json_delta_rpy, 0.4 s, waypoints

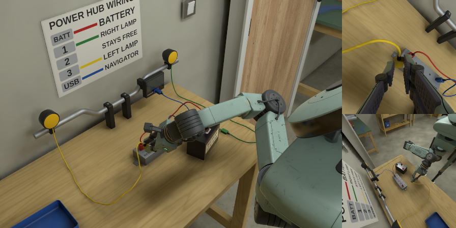R 661 67 998, 65 2 -76, 49 -77 41, 17. Camera 19 647 1823, 54 -57 -62, -72 -69 0

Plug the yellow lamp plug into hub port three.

{"arm": {"position": {"x": 30.6, "y": -82.2, "z": -3.3}, "rotation": {"roll": 20.5, "pitch": 0.1, "yaw": -23.2}, "grip": 0.00}}
